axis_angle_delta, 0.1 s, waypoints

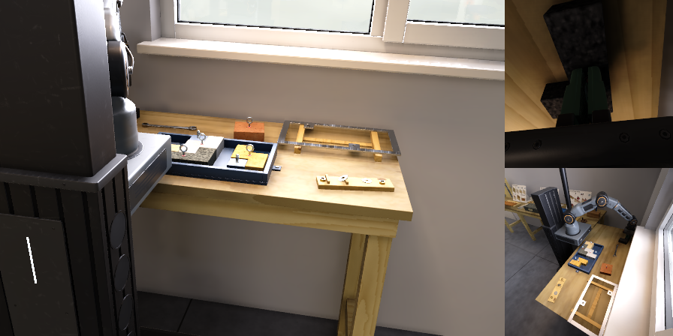R 587 214 48, 0 0 -100, 99 -13 0, 4. Base. Camera -794 -443 497, 90 14 -41, 17 -99 4

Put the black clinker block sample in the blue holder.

position: 0.0 0.0 0.4; rotation: -0.03 -0.35 0.94 0.7; gripper: 0.0
base: 0.0 0.0 0.0
